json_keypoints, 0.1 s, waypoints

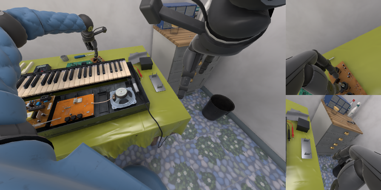R 456 21 223, 0 0 -100, 100 0 0, 96, tips 17 -13 122, 29 106 124, 6 107 125, -18 107 121. L 668 635 70, -1 0 -100, -45 -89 0, 3, tips 16 -33 124, 25 -60 125, 6 -44 70, -13 -40 62. Camera 222 37 394, 58 29 -76, 45 -89 0
{"right": {"points": [456.6, 21.6, 342.7, 398.4, 21.4, 222.8, 514.4, 21.4, 222.6], "thumb": [16.8, -12.7, 121.9], "index": [29.1, 105.9, 123.5], "middle": [5.6, 107.0, 124.6], "ring": [-18.0, 106.8, 121.1]}, "left": {"points": [669.0, 634.7, 190.0, 662.9, 624.5, 70.0, 673.1, 644.9, 70.0], "thumb": [15.9, -32.9, 123.5], "index": [24.7, -60.5, 125.1], "middle": [5.6, -43.9, 69.9], "ring": [-13.2, -40.3, 61.9]}}

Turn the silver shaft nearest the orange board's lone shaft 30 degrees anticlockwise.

{"right": {"points": [456.6, 21.8, 342.5, 398.5, 21.7, 222.6, 514.5, 21.7, 222.4]}, "left": {"points": [668.9, 634.3, 198.9, 661.1, 623.9, 79.0, 674.4, 644.7, 78.8], "thumb": [16.3, -32.2, 123.2], "index": [24.4, -61.1, 124.9], "middle": [5.6, -44.1, 73.8], "ring": [-13.2, -40.3, 65.9]}}
